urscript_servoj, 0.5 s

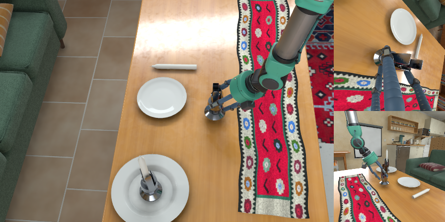R joints 18 28 65 79 0 -27 -90, 690 -215 649, 55 -18 -82, 78 -25 58, 70. Torso joints 149. Camera 708 576 1828, 12 -53 -84, -99 -9 -8
servoj([0.3162, 0.4901, 1.1269, 1.3738, -0.0036, -0.4634, -1.5669])
rq_move(115)
set_torso([0.149])

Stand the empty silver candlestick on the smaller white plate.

servoj([0.3146, 0.5636, 1.0007, 1.2441, -0.0025, -0.2833, -1.5670])
rq_move(175)
